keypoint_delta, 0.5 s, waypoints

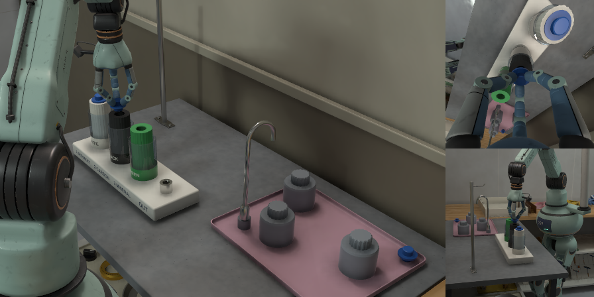R -254 620 1355, 3 100 -1, 73 -1 69, 16, tips 0 -14 146, 16 9 146, -13 8 146. Base. Camera 1647, 0 49 87, 100 0 0

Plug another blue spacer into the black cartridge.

R502510500502500503496500497t500522487i469484477m531483476 B500500500
